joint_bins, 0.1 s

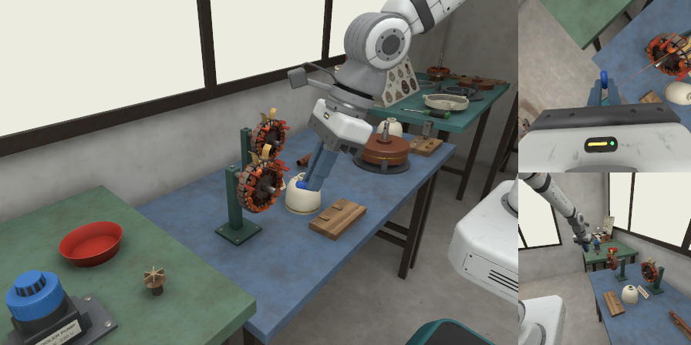R joints -61 12 115 0 32 0, 312 453 1002, 17 31 -94, 87 -49 0, 11. Torso joints 453. Base. Camera 2 820 1267, 68 -56 -47, -64 -77 -2

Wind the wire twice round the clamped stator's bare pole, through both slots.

133 126 140 129 118 127 1 128 128 128 128
